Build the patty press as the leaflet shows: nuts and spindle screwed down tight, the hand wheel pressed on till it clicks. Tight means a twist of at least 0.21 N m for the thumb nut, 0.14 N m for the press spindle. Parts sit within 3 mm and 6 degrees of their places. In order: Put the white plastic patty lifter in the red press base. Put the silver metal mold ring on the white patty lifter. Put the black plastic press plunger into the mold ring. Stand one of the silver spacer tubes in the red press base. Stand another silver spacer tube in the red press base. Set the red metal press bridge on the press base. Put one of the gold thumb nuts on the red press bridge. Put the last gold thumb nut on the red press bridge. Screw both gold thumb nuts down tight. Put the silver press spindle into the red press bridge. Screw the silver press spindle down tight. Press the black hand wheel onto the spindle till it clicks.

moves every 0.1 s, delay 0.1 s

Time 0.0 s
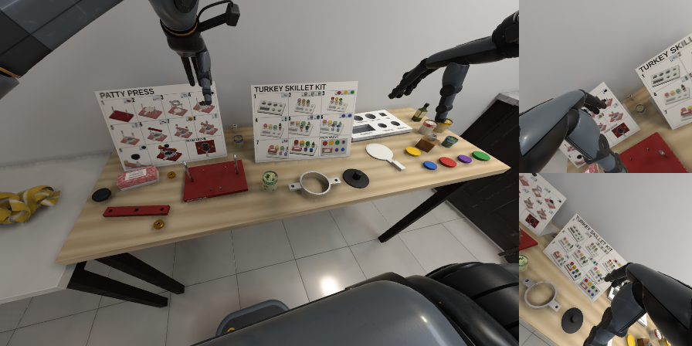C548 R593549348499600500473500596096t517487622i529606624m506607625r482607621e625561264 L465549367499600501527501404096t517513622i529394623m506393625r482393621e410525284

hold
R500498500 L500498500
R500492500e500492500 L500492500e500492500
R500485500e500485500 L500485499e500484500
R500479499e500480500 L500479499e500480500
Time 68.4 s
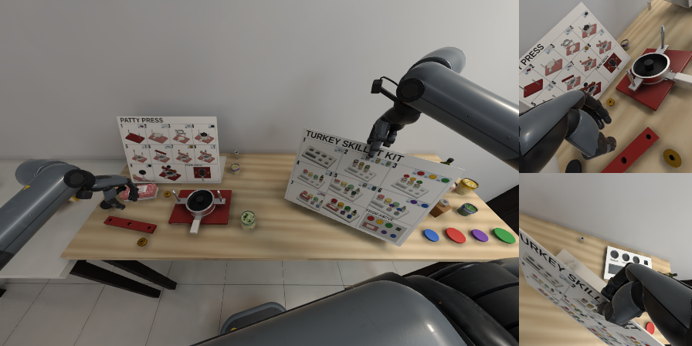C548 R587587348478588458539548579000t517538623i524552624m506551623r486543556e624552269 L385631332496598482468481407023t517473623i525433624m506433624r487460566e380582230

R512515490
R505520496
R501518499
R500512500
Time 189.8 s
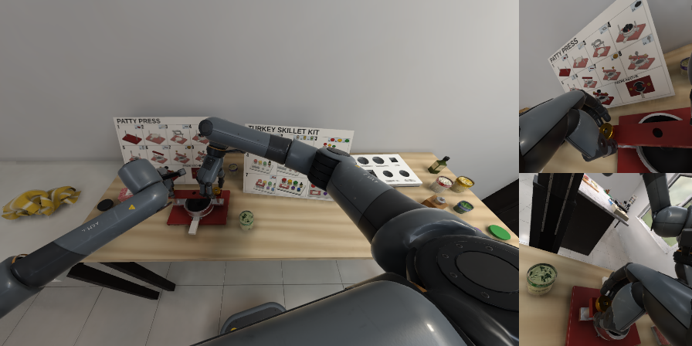C548 R461631346500600500451500413032t517522623i526571625m506571624r487540567e544577322 L418631345500600500551500414032t517478624i526429624m506428624r487460567e384584244

hold
Rt500502500i500498500m500497500 Lt500497500i500501500m500502500
Rt500504500i500495500m500495500 Lt500495500i500503500m500505500
Rt500504500
Rt500504500i500495500m500495500 Lt500496500i500503500m500505500
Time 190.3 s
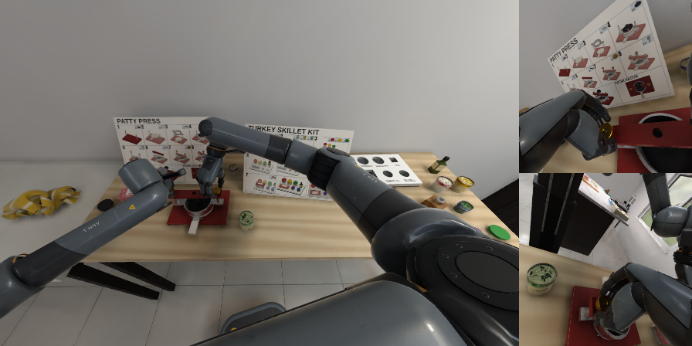C548 R461631346500600500451500413027t517525623i525568625m506568624r487540567e544577322 L418631345500600500551500414027t517475624i526430624m506432624r487460567e384584244

Rt500499500i500499500m500499500 Lt500501500i500503501m500500501
Rt501511497i500495498m500495498r500500499 Li500503501m500499500
Rt502523493i499489497m500490496r500500497 L500501500t500499499i500499500m500502499
Rt503528490i499487496m500488495 Lt500489498i500503499m500506498r500500499
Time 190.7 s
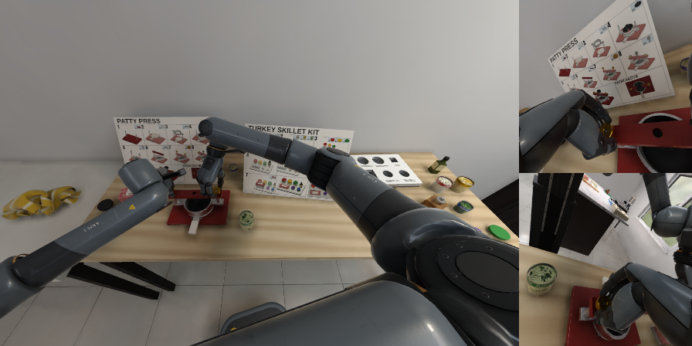C548 R461631346500600500451500413022t517527623i525566624m506565624r487540566e544577322 L418631345500600500551500414026t517475624i525434625m506432625r487460567e384584244

Rt503526491r500500497 Lt501483496i500505498m500509497r500500497
Ri499486496m500488495r500500497 Lt501486497m500507498
Rt503524492i499487496r500500497 Lt501487497m500507498r500500497
R500499499t503522493i499488497m500489496r500500497 Lt501485496i500505499m500508497r500500497
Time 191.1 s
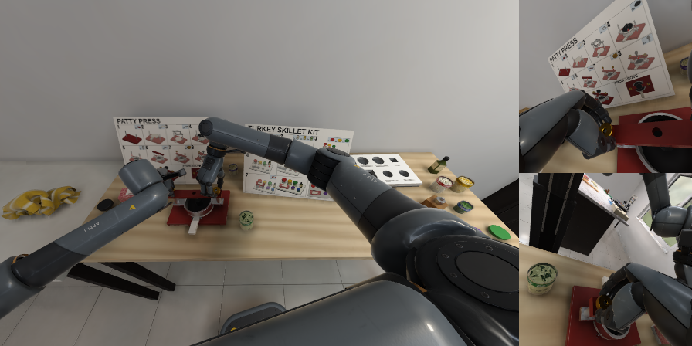C548 R461631346500600500451500413020t517528623i525566624m506565624r487540562e544577322 L418631345500600500551500414022t517472623i525435624m506433625r487460564e384585244

Rt502520494i499490497m500490497r500500497 Lt502483496m500509497r500500497
Rt502519495m500492497 Lt502484496r500500497
Rt502517495i499492498r500501498 Lt502483495i500505498r500500497
Rt502516496i499493498m500493497r500501498
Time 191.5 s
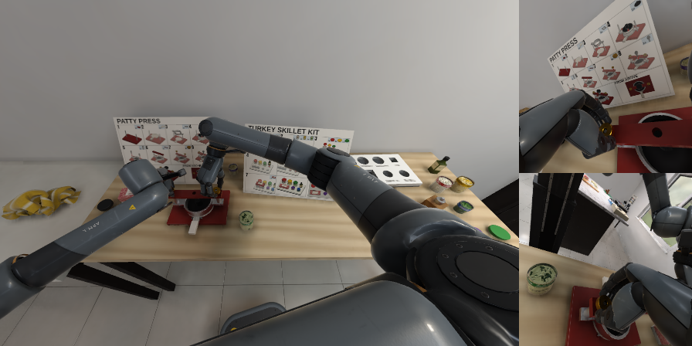C548 R461631346500600500451500413021t517527623i525565624m506564624r487541559e544577322 L418631345500600500551500414021t517472624i525435624m506434625r487459560e384585244

R500499499500509500500t502514497i500494499m500494498 L500499500500509500500t501488497i500503499m500507498r500499497
R500499499500526500500t502513497r500501499 L500499500500526500500t501487496e488483487
R500499499500537500500m500495498 L500499499501538500500t501485496i500505499m500508497
R500499498500541501500t502513497r500501499 L500499499501541500500t501482495m500509497r500499499
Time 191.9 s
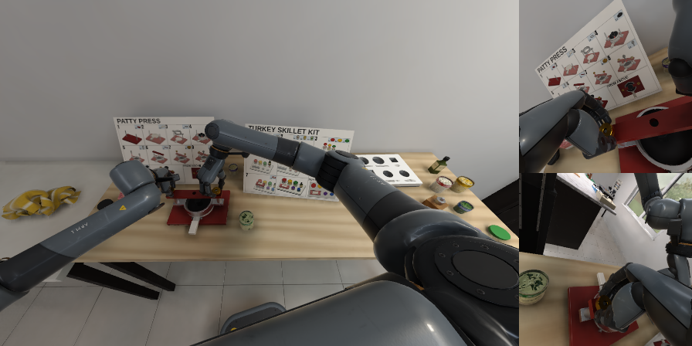C548 R461631346501600500425501434022t516527624i525565625m506565624r487542557e554580322 L418631345500600499520499402021t517472623i525434624m506434625r487458557e380579240

R500499498500542501500t502512497i500495498m500495498e538508493 L500499499501541500500i500506498m500510496
R500499498499541501500t502511497m500496498 L500499499501542500500
R500499498499541501500 L499499500501542500500r500499500
R500499498500541501500m500495498 L499499500501541500500
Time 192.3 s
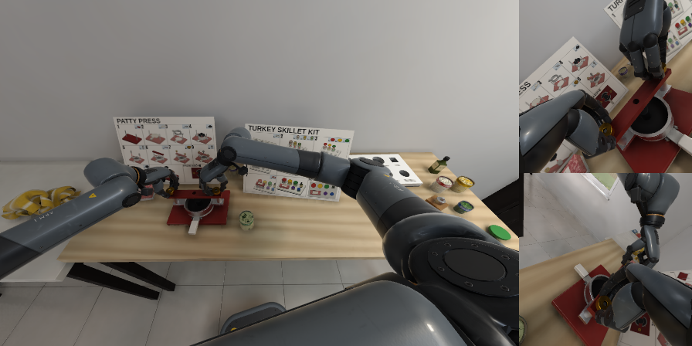C548 R461631346501600500401501483022t516527623i525565624m506565625r486543556e565583319 L418631344500600499465499406021t517472623i525435624m506434624r486458556e378571239

R499499498501541501500t503515496i500494498m500493497 L498499500501541500500t501482494
R499499498500541501500t503517496i499492498m500491497 L499499500501541500500t501481494i500507498
R499499499500542500500t504517495i499491498 L499499501501542500500
R498499499500542500500m500490496 L500499501501542500500t500481494m500510496
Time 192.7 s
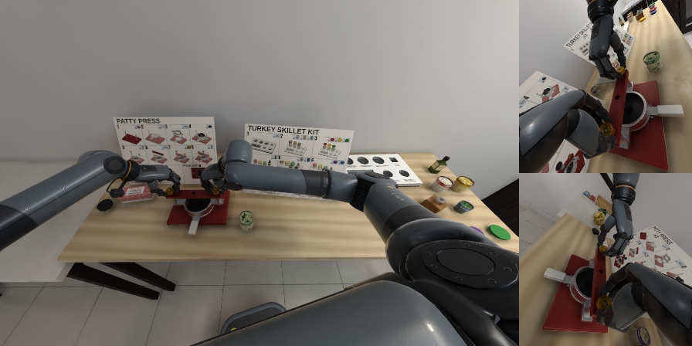C548 R461631346500600499414501551021t516528623i525566624m506566625r486543556e570592313 L417631344499600500413499451021t518472623i525434624m506434624r486457556e380569249

R498499499501542500500 L500499501500542500500i499508498m500511496
R499499499501541500500t503515496i499492498m500491497 L500500501500542500500
R499499500500541500500t503514496m500492497 L500500501500542500500
R499499500500542500500 L500500501500542500500
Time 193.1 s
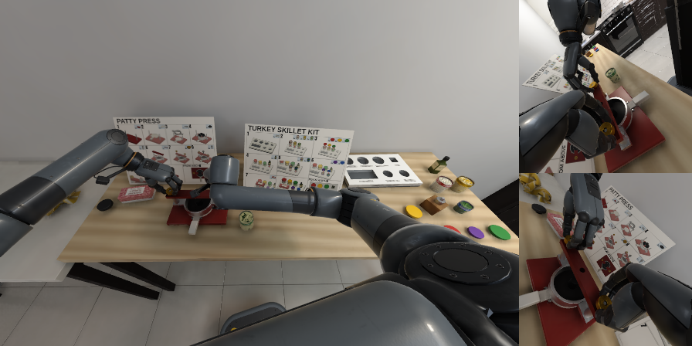C548 R461631346499600499461500592021t517528623i525566625m506565625r486543556e560601308 L417631344500600500401500512021t518471623i525434624m506434624r486457556e388571264

R499499500501532499500t502513496i499493498 L501500500500533500500
R499499500501516499500t502513497m500493497 L501500500500516500500
Le503497506
R500498499500500499500t503514496
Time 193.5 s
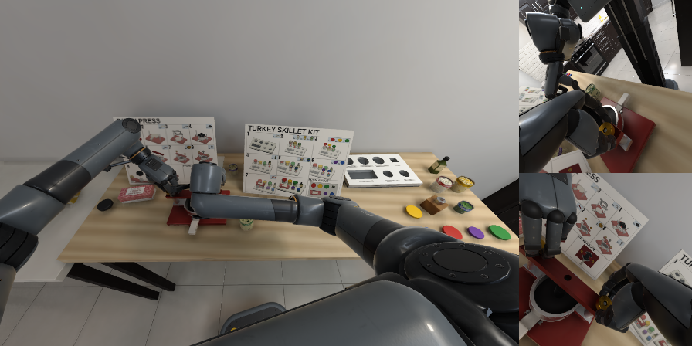C548 R461631346499600500490500599022t516527623i525566625m506565624r486543556e552603306 L417631344500600500408501540021t518471623i525434624m506434624r486457556e394571271

hold
Lt499484495i500506499m500509497
Rt501507499i500496499m500496499 Lt499492498i500503499m500505498
R499499500t499500500i500499500m500499500 L501500500500501500500t501500500i500501500m500501500
Rt500499500i500501500m500501500 Lt500501500i500499500m500499500
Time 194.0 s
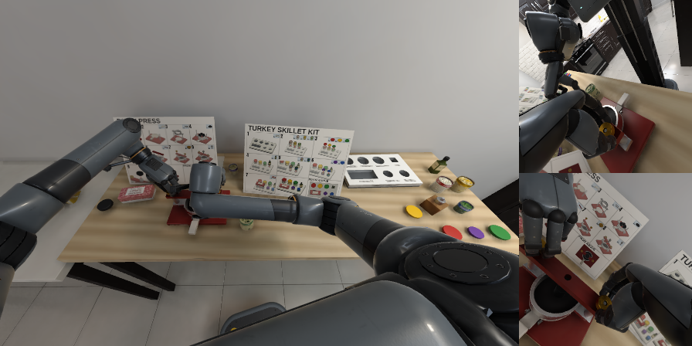C548 R461631346500600500489500599022t516527623i525566625m506566625r486543556e552603306 L417631344500600500408500540022t518472623i525434624m506434625r486457556e394570271

Rt500499500i500502500m500502500 Lt500501500i500498500m500498500
R500499499500491500500t501498500i500503500m500502500 L501500500500490500500t499501500i500497500m500498500
R500500499500474500500t501498500i500503500m500503500e524491507 L501500500500473500500t500502500i500497500m500497500
R501500499500462499500t500497500i500503500m500503499 L500499499500462500500t500502500
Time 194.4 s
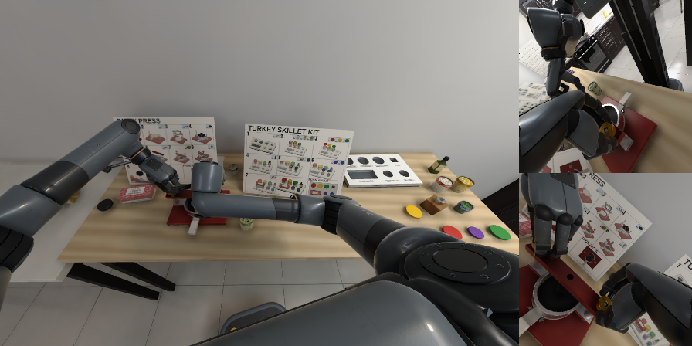C548 R461631346500600500478500598027t516525624i525569625m506569625r486543556e553603306 L417631344500600500404500530027t518475624i525431624m506432625r486457556e393571270

R501499499500459500500m500503499r500500501 L500498499500459500500i500501500
R502500499500459500500m500502500r500499505 L500499499500459499500i500501500e478495464
R502500499500459500500t500499500i500501500r500497506 L500499499500459499500t499501500i500499500m500499500r500502504
R501500500500458500500r500498507 L500500500500458499500r500503506
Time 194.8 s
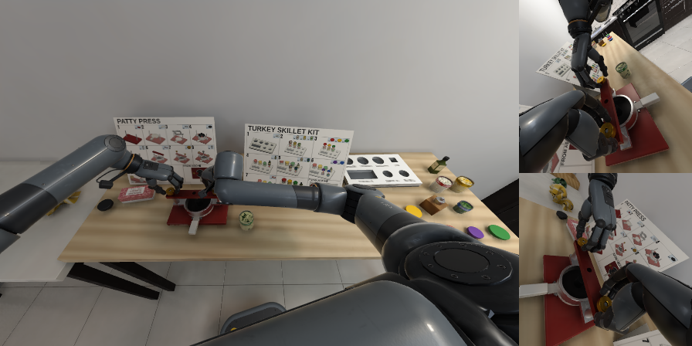C548 R461631345501600500421501561032t516522624i526571625m506572625r487541560e568594312 L417631344499600499408499462030t518477624i526431624m506429625r486457557e381570252

R501500501499458501500r500499505 L500500500500458499500t499501500r500502507
R501500501499459501500r500500504 L501500499500459499500t499501500i500499501r500500506
R501500501500460500500 L501500499500460499500r500500504
R501500501500460500500 L501500500500460499500i500499500
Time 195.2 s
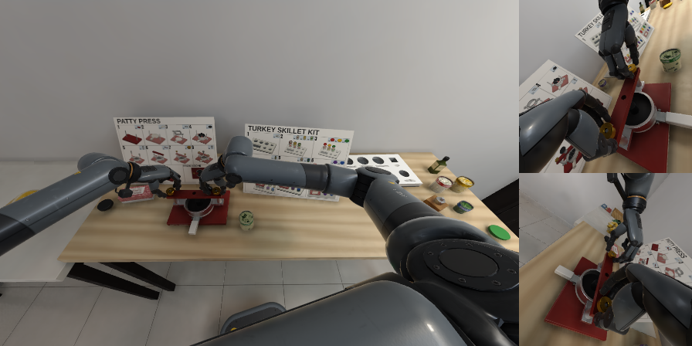C548 R461631345500600500401500511033t516522623i526572625m506572625r487540566e570587316 L417631344500600499441499419032t517477624i526429625m506429625r487459565e378567243

R501500501499459500500r500500501 L501500500500460499500
R500499501499458500500 L501500500500459500500r500500501
R500499501500458500500 L500500501500458500500
R500500501500459500500 L500500502500458500500
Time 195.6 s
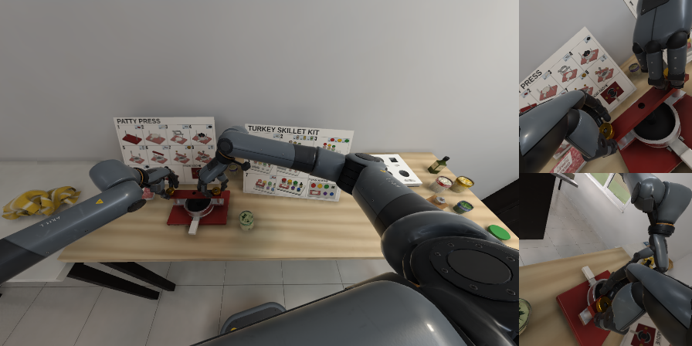C548 R461631346500600501417500444033t516522624i526572625m506572625r487540567e558579322 L418631344501600499507499400032t517478624i526428624m506429625r487460567e379574239

R501500501500459499500 L500501501500458501500
R501500501500466499500 L500500501500466501500
R500500500499482499500 L500500500500483501500
hold
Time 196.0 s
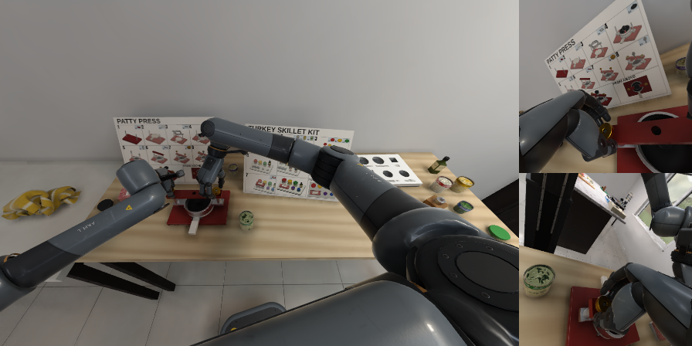C548 R461631346499600500450500413033t516522623i526572625m506572625r487540567e546576323 L418631345501600500550500413032t517478624i526428624m506429625r487460567e383582244

hold
L500499500
hold
hold
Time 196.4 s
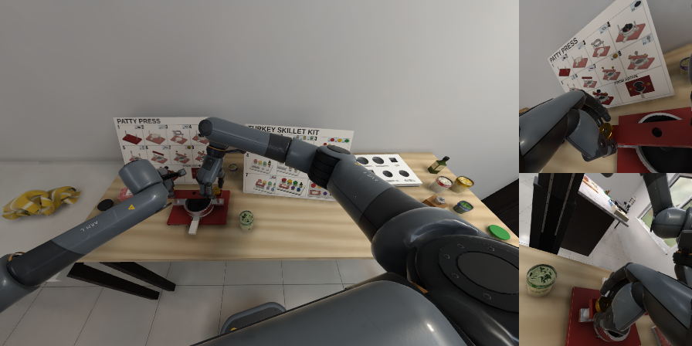C548 R461631346500600500451500413033t516522624i526572625m506572625r487540567e544576323 L418631345500600500551500414032t517478624i526428624m506429625r487460567e383582245

R500501501
hold
R501500500
hold
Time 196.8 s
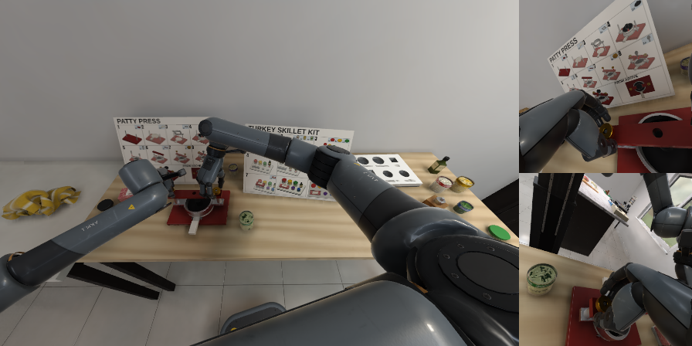C548 R461631346500600500451500413033t516522623i526572625m506572625r487540567e544576323 L418631345500600500551500414032t517478624i526428624m506429625r487460567e383582245

hold
Rt500502500i500497500m500497500 L500500500500499500500t500498500i500501500m500503500
Rt500505500i500495500m500495500 Lt500495500i500504500m500505500
Ri500495500m500495500 L500500500500500500500m500505500
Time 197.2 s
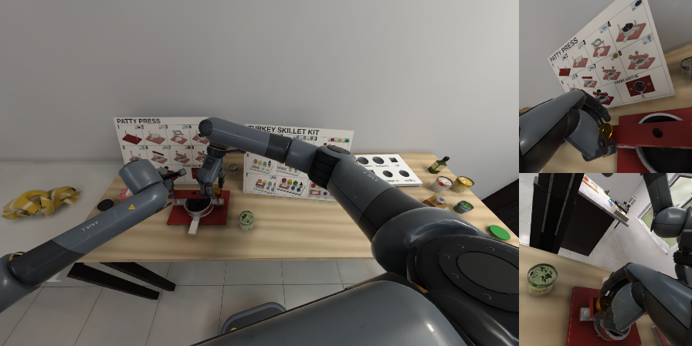C548 R461631346500600500451500413031t516523623i526570625m506570625r487540567e544576323 L418631345500600500552500414031t517477624i526429624m506430625r487460567e383582245

Rt500504500i500495500m500495500 Lt500495500i500504500m500505500
Rt501503499i500499499m500499499 Lt500501500i500504500m500501500
Rt502513496i500494498m500495497r500500498 Lt500495499i500501500m500504499
Rt503523493i499490497m500490496r500500497 Lt501483495i500506498m500509496r500500498
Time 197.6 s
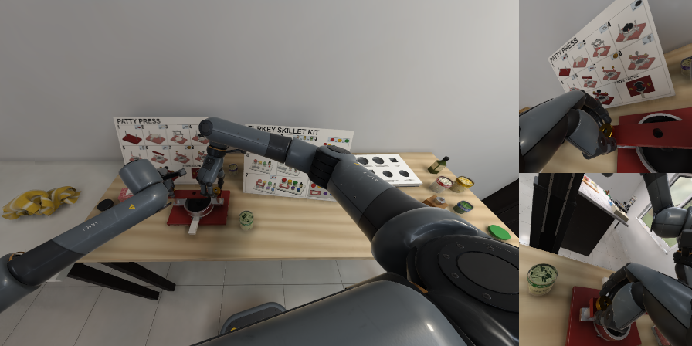C548 R461631346500600500451500413024t516526623i525567624m506567625r487540567e544576323 L418631345500600500551500414025t517475624i525434624m506433625r487460567e383582245

Rt503526491i499488496m500488495 Lt503472490i499511496m500514494r500500497
Rt503526491i499487496r500500497 Lt503474491i499510497
Rt503526491i499486496m500487495r500500497 Lr500500497
R499499499500509500500t503525492i499487497m500488496r500500497 L500499499500510500500t501484496i500505499m500510497r500500497e494492495
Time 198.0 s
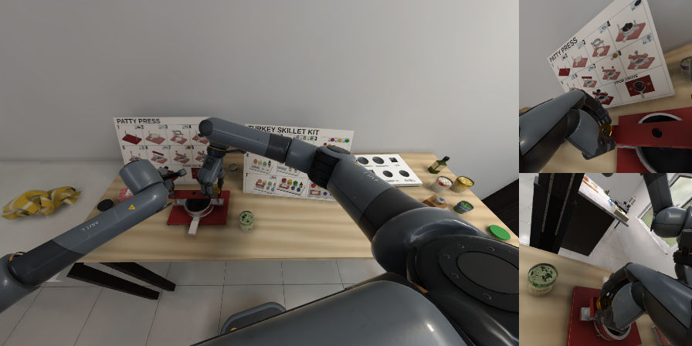C548 R461632346500600500451500413021t516528623i525565624m506566624r487540562e544576323 L418631345500600500551500414021t517472623i525436624m506434625r487460564e383582245

R499499499500526500500t503524492i499488497m500489496r500500497 L499499499500526500500t501485496i500504499m500509497
R500499499501538500500t503522493i499489497m500490497r500500497 L499499499501537500500r500500497
R500499499500541501500t503519494i499491497m500492497e541507495 L500498499501541500500t500484496i500505499
R499499499500542501500t502517495i499492497m500493497r500501498 L499498499501542500500t500483495m500510496r500500497
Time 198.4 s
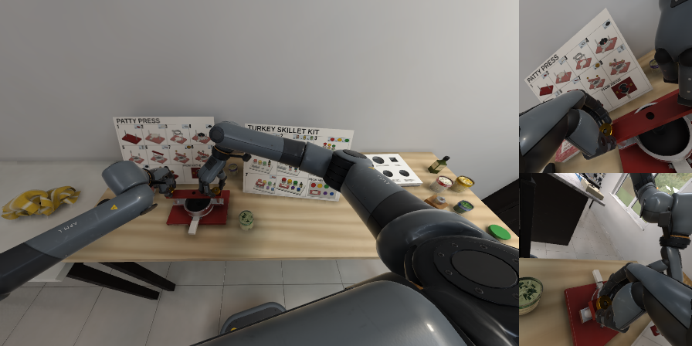C548 R461631346501600500420501440021t516528623i525565625m506565624r487540559e554579322 L418631345500600499513499401021t518472623i525435624m506434625r487459560e379577241

R499499499500542501500t502515496i499493498 L499498499501542500500
R499499499500541501500t502514497m500494498r500501499 L498498500501541500500
R499499499500540500500i500494499r500501499 L498499500501540500500t500485495m500510496r500499499
R499499499500540500500t502515496i499493498r500501499 L498499500501540500500
